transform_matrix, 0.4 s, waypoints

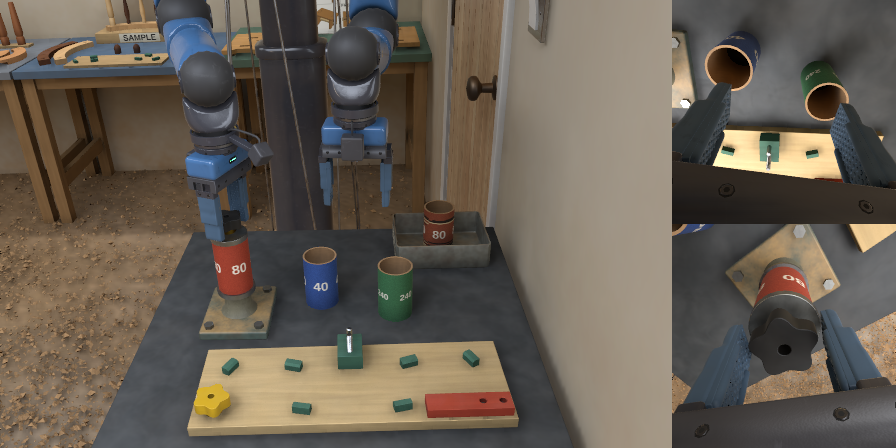R 614 -30 179, 0 0 -100, 92 -39 0, 57. L 565 169 195, 0 0 -100, 10 100 0, 80. Base. Camera 1460 193 640, -87 -6 -48, -4 100 -4
right matrix: 0.388 0.922 0.003 0.614 0.922 -0.388 -0.003 -0.030 -0.001 0.003 -1.000 0.179; gripper: 0.057
left matrix: -0.995 0.098 0.004 0.565 0.098 0.995 -0.003 0.169 -0.005 -0.002 -1.000 0.195; gripper: 0.080
base: 0.000 0.000 0.000

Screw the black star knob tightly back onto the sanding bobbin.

right matrix: -0.452 0.892 0.004 0.615 0.892 0.452 0.000 -0.030 -0.002 0.003 -1.000 0.179
